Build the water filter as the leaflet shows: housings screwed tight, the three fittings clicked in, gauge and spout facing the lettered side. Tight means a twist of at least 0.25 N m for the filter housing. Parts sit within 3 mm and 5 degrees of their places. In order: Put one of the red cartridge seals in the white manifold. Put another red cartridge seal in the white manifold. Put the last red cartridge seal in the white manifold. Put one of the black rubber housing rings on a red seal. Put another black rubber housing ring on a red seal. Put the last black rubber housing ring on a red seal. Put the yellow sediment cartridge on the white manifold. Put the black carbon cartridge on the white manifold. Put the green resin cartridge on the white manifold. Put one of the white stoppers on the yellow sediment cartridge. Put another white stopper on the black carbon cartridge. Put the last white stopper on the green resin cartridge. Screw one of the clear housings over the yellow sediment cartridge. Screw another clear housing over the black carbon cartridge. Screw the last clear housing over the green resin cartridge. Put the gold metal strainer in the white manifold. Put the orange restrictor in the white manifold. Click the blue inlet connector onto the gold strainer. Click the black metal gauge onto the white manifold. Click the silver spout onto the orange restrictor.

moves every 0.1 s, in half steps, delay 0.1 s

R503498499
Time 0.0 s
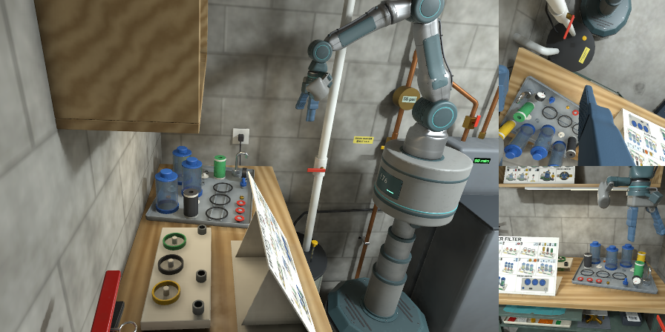C525 R562595570500600500529500404090e646488578

E490496
E465486
E435474
E415466
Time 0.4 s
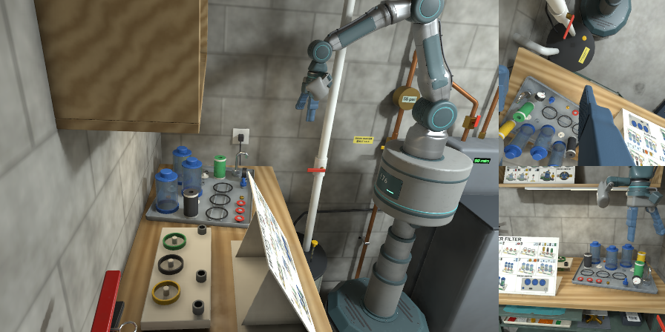C525 R562595570501600500529500404090e646488578

E416466
E439475
hold
hold
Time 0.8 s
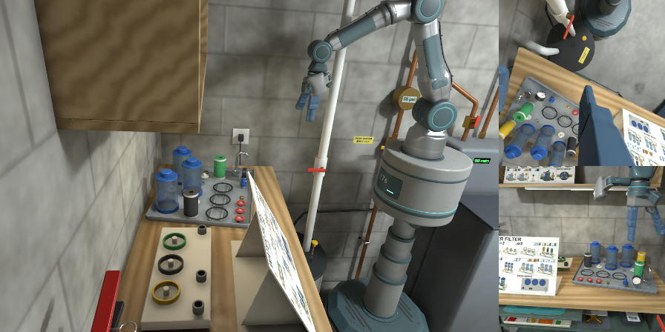C525 R562595570501600500529500404090e646488578

hold
hold
hold
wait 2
B501504497
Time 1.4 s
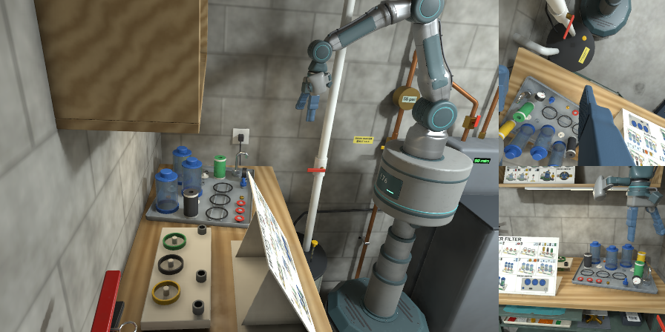C525 R562595570501600500529500404090e646488578

B505512491
B510523484
B514533476
B518542469
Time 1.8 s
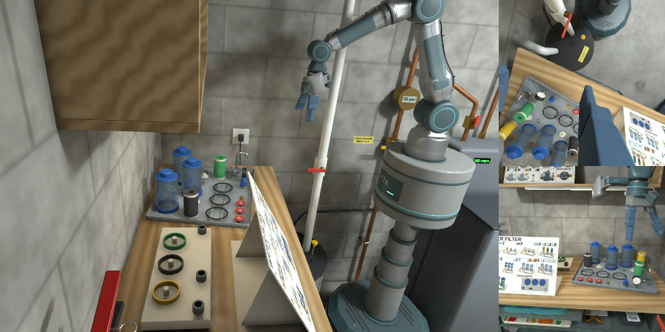C525 R560595566501600500525499403090e644488570

B522549464
B524555460
B526558458
B526559457
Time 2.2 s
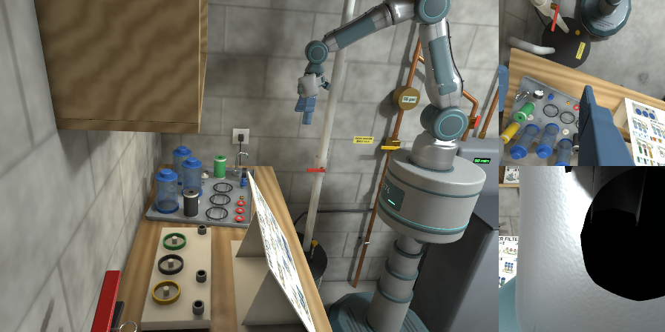C525 R555595557500600500513499401090e639488551

B526559457
B525556459
B523551462
B519545467
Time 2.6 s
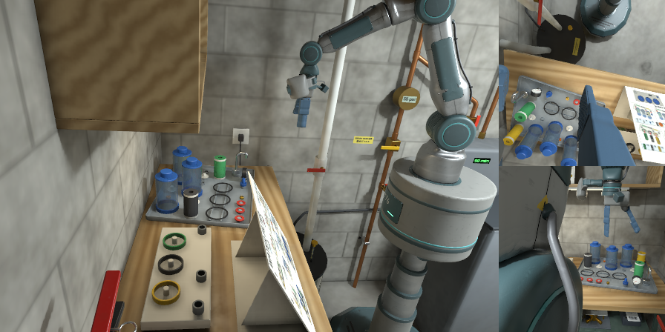C525 R549595548500600500501500400090e632488532

B515537474
B511527481
B507516488
R504498506 B504506495
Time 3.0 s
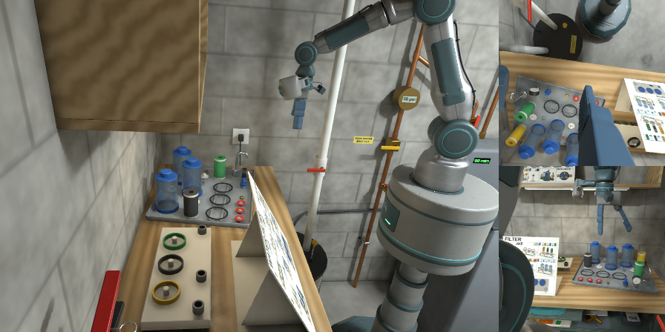C525 R546595543500600500495500400090e628488522

B507505494
B515511487
B524520478
B533527470
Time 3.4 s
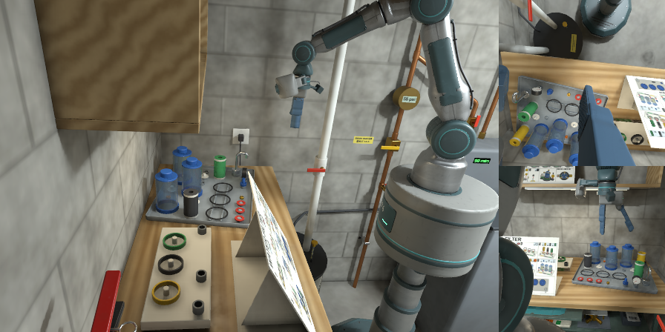C525 R542595545500600499491499400090e621488520

B540532463
B546535459
B549538456
B551539454
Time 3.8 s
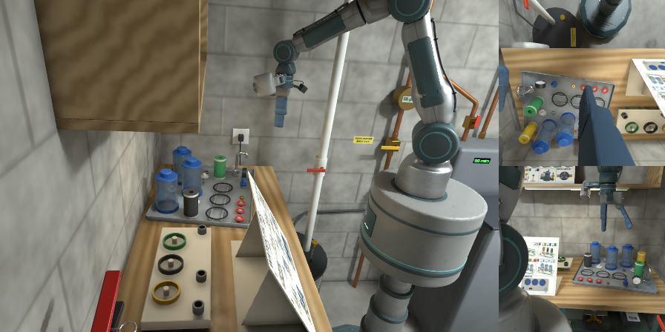C525 R526595547500600499479499402090e603488512

B551539454
B548537457
B543534461
B537529467
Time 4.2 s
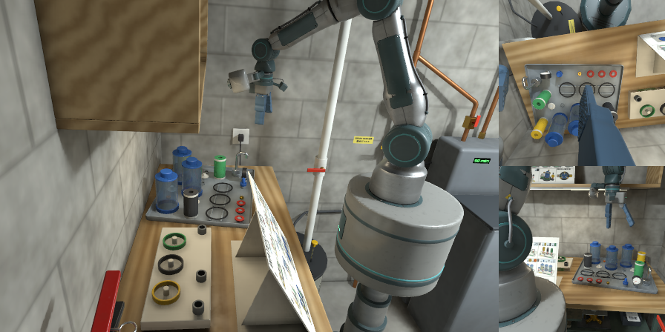C525 R509595551500600499466500406090e582488507

B530524473
B521517481
B511509490
hold
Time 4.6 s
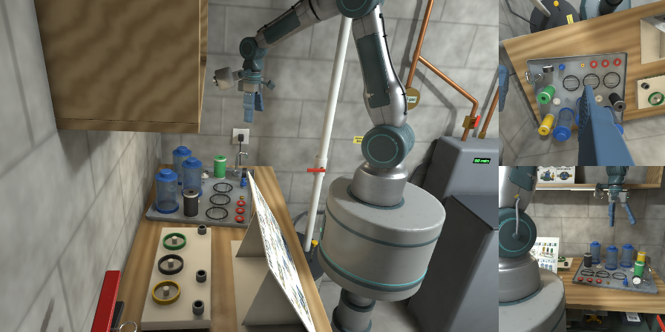C525 R502595554500600499461500408090e572487505

hold
hold
hold
hold
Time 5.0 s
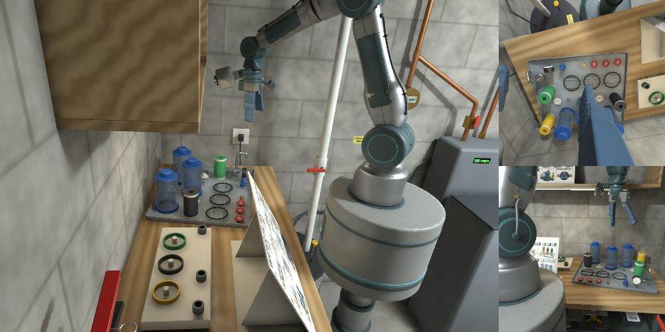C525 R502595554500600499461500408090e571488506

hold
hold
hold
R501504497e494510502
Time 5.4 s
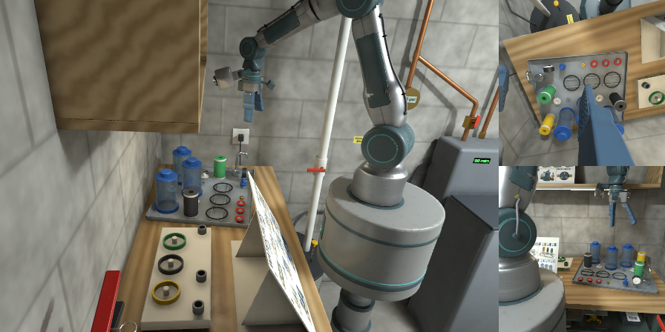C525 R502595554500600499461500408090e572488506

R501518497e494522502
R502530499e496534502
R502540499e495542504
R502550499e493546505
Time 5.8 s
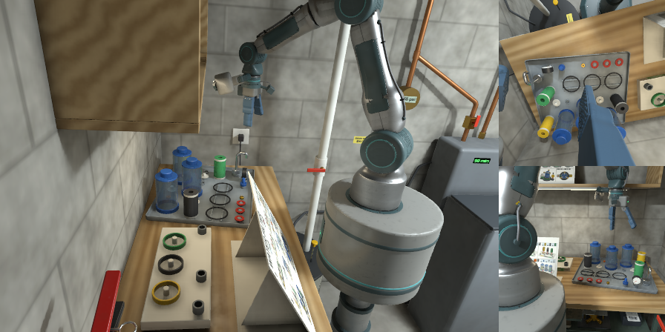C525 R502602554500600499461500408090e571494506

R501548497e493546505
R501540497e496544502
R501536497e498542501
R504538498e496542502
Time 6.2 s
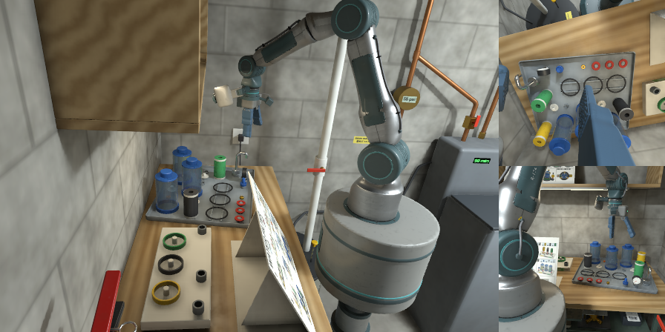C525 R502612554500600499461500408090e571503506

R502540499e496542502
R501538497e496542502
R501536497e496542502
R501538497e496542502
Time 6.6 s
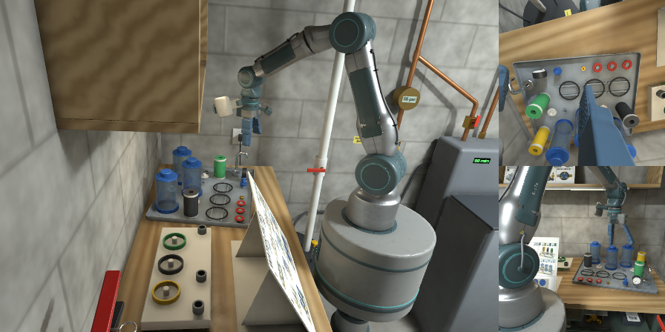C525 R502621554500600499461500408090e571512506

R502538499e496542502
R502536499e496542502
R502534499e498542501
R501530497e500542500
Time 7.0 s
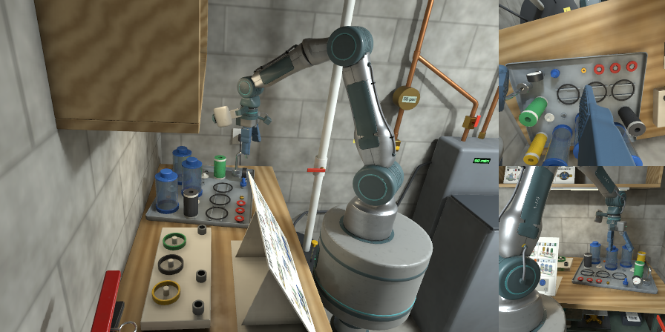C525 R502630554500600499461500408090e571521506

R503520497e502534499
hold
hold
hold
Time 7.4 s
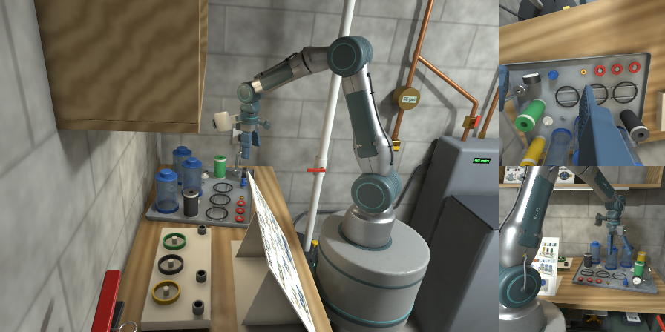C525 R502632554500600500461500408090e572525506

hold
hold
E502501
E517506
E544514
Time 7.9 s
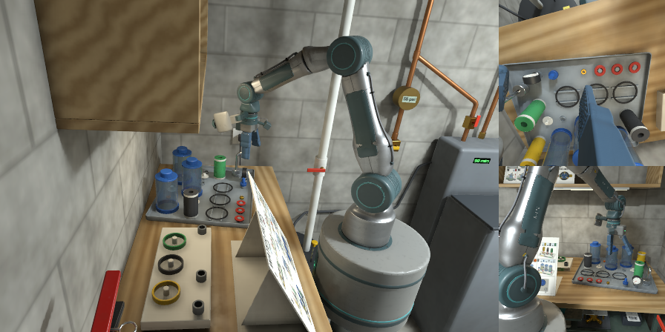C525 R502632554500600499461500408090e571525506

E578525
E609534
E633542
E647546
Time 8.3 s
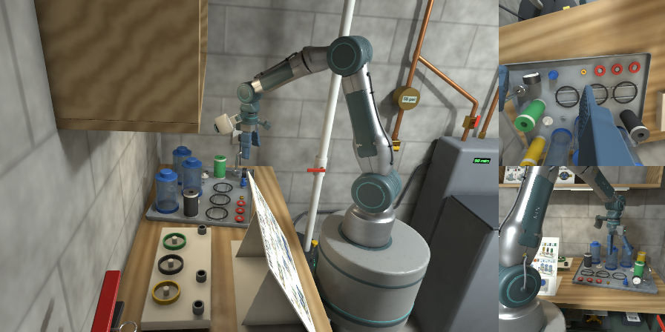C525 R502632554500600499461500408090e571525506

E649547
E639543
E618537
E587527
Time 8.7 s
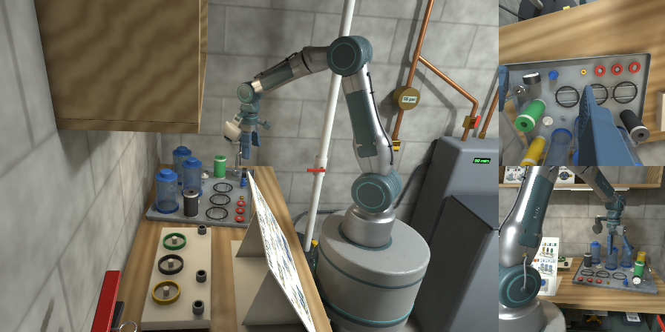C525 R502632554500600499461500408090e571525506

E552517
hold
hold
hold
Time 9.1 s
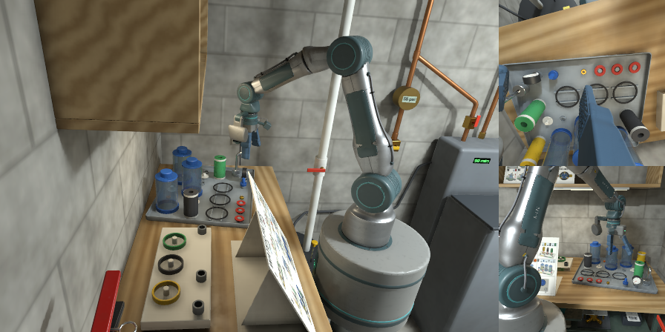C525 R502632554500600499461500408090e571525506

hold
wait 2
R500494489498498501494
R498496479498494501481
R496530465496490502500
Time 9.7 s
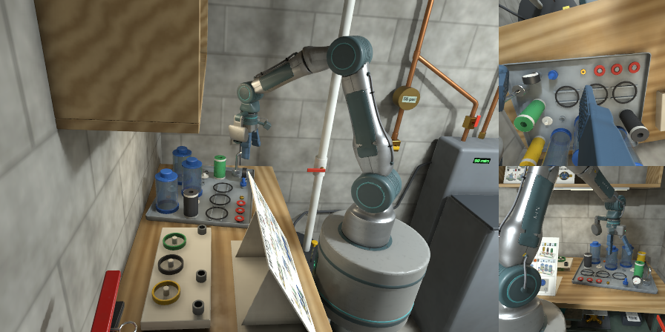C525 R502632553500600499462499408090e572525505

R494570453494488502467
R493594447493488503500
R494596445492486503488
R494594449493486504500
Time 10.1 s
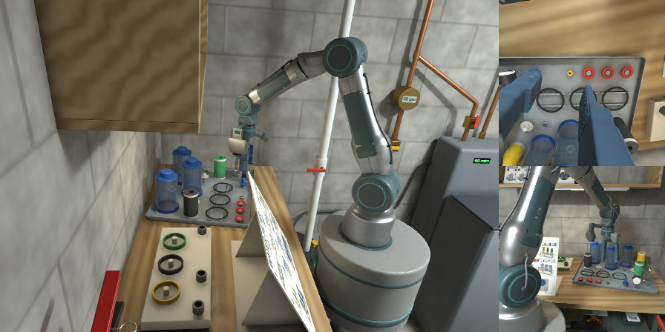C525 R500648543499600494470494405052e565528507

R495588454495488504497
R498570468497492503500
R500548484
R503522493
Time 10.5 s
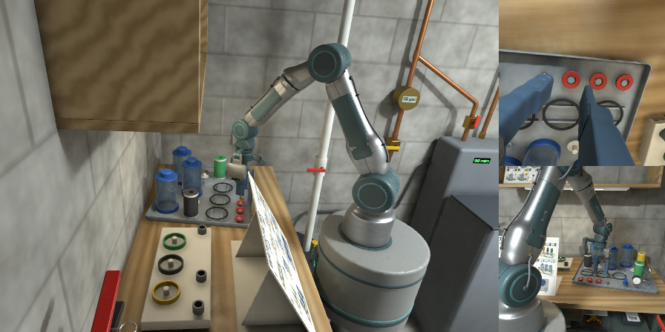C525 R499666535498600491478491403042e557533509

R502504498
hold
hold
hold
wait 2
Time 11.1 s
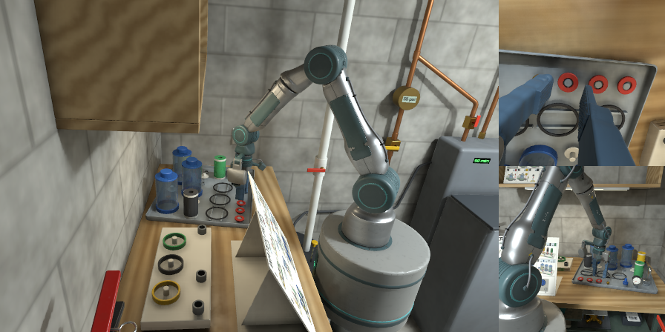C525 R499667534498600491478490403042e556533509

R502496498
hold
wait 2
R502510502498506500500
R502522502498512500500
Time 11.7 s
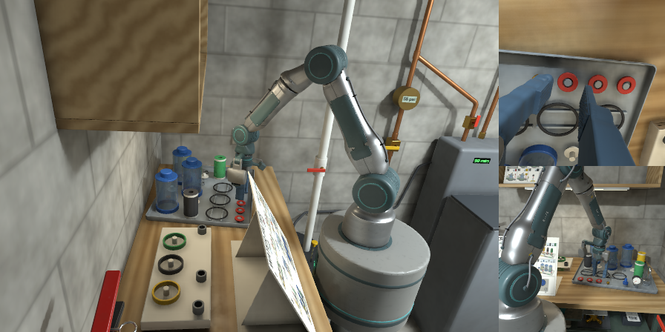C525 R499667534498600491477490403042e556533510

R502530501500512500500
R502530501500508500500
R502524501
R503516503
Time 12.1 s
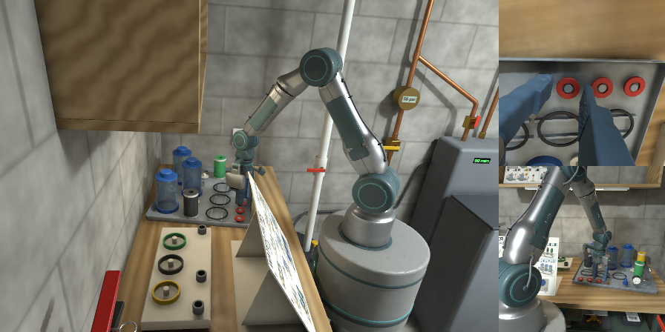C525 R499674535497599490470489405042e552536512

R503508501
hold
hold
R501496497500500500492
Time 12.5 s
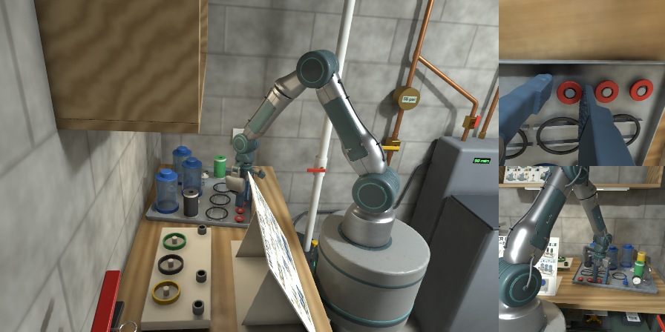C525 R499676535497599490470489405042e552537513

hold
hold
hold
R502496499
R502488499
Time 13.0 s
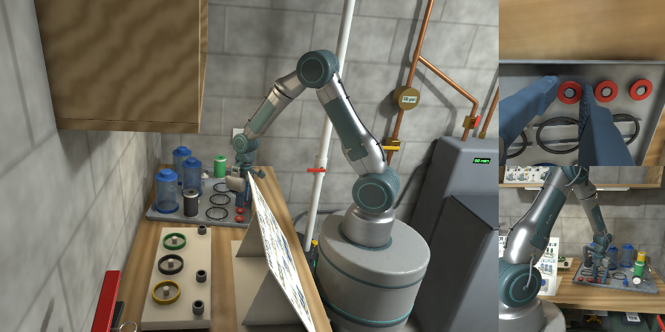C525 R499676535497599490470489405034e552537513

R502478499
R502468499
R502466499
R501478497
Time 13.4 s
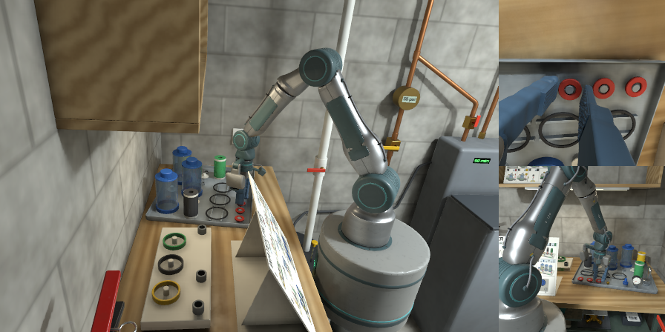C525 R499671535497599490470489405034e555534511

hold
hold
hold
R502498499500500500508
